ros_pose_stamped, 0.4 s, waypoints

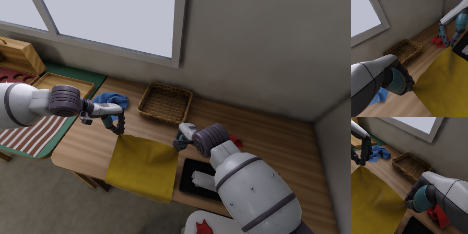R 752 -95 113, -22 14 -96, 86 49 -13, 0, tips 20 51 153, 30 63 155, 6 59 154. L 689 169 115, -13 -23 -96, -98 19 9, 0, tips 19 -51 153, 31 -64 155, 5 -61 153. Base. Camera 441 -191 777, 54 22 -81, 46 -88 7
right_pose: {position: {x: 0.7517, y: -0.0947, z: 0.1129}, orientation: {x: -0.503, y: -0.854, z: -0.005, w: 0.133}}
right_gripper: {position: 0.0000}
right_thumb: {thumb_x: 0.0197, thumb_y: 0.0506, thumb_z: 0.1533}
right_index: {index_x: 0.0298, index_y: 0.0632, index_z: 0.1550}
right_middle: {middle_x: 0.0060, middle_y: 0.0593, middle_z: 0.1539}
left_pose: {position: {x: 0.6891, y: 0.1686, z: 0.1155}, orientation: {x: 0.636, y: -0.760, z: 0.044, w: 0.125}}
left_gripper: {position: 0.0000}
left_thumb: {thumb_x: 0.0192, thumb_y: -0.0515, thumb_z: 0.1534}
left_index: {index_x: 0.0309, index_y: -0.0639, index_z: 0.1554}
left_middle: {middle_x: 0.0055, middle_y: -0.0613, middle_z: 0.1533}
base: {forward: 0.0000, left: 0.0000, turn_left: 0.000}

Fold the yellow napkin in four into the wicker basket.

right_pose: {position: {x: 0.7548, y: -0.0938, z: 0.1119}, orientation: {x: -0.503, y: -0.854, z: -0.009, w: 0.132}}
right_thumb: {thumb_x: 0.0226, thumb_y: 0.0656, thumb_z: 0.1475}
right_index: {index_x: 0.0286, index_y: 0.0506, index_z: 0.1499}
right_middle: {middle_x: 0.0067, middle_y: 0.0553, middle_z: 0.1517}
left_pose: {position: {x: 0.6920, y: 0.1697, z: 0.1144}, orientation: {x: 0.639, y: -0.759, z: 0.047, w: 0.120}}
left_thumb: {thumb_x: 0.0232, thumb_y: -0.0670, thumb_z: 0.1475}
left_index: {index_x: 0.0292, index_y: -0.0504, index_z: 0.1502}
left_middle: {middle_x: 0.0058, middle_y: -0.0591, middle_z: 0.1522}
base: {forward: 0.0002, left: 0.0001, turn_left: 0.000}
